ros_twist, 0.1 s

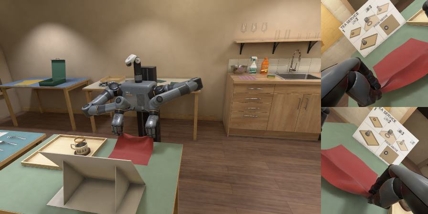R 484 50 95, 1 0 -100, 99 13 1, 0, tips 16 34 125, 24 47 124, 6 49 126, -13 47 121. L 461 262 99, 2 1 -100, -99 -13 -2, 0, tips 17 -29 123, 23 -45 123, 6 -46 124, -13 -48 121. Base. Camera 1425 698 704, -88 -32 -36, -33 94 -3

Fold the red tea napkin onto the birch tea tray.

right_twist: {linear: {x: 0.043, y: 0.006, z: 0.213}, angular: {x: 0.00, y: 0.00, z: 0.00}}
right_gripper: {position: 0.000}
right_thumb: {thumb_x: 0.000, thumb_y: 0.000, thumb_z: 0.000}
right_index: {index_x: 0.000, index_y: 0.000, index_z: 0.000}
right_middle: {middle_x: 0.000, middle_y: 0.000, middle_z: 0.000}
right_ring: {ring_x: 0.000, ring_y: 0.000, ring_z: 0.000}
left_twist: {linear: {x: 0.041, y: 0.006, z: 0.215}, angular: {x: 0.00, y: 0.00, z: 0.00}}
left_gripper: {position: 0.000}
left_thumb: {thumb_x: 0.000, thumb_y: 0.000, thumb_z: 0.000}
left_index: {index_x: 0.000, index_y: 0.000, index_z: 0.000}
left_middle: {middle_x: 0.000, middle_y: 0.000, middle_z: 0.000}
left_ring: {ring_x: 0.000, ring_y: 0.000, ring_z: 0.000}
cmd_vel: {linear: {x: 0.000, y: 0.000}, angular: {z: 0.00}}
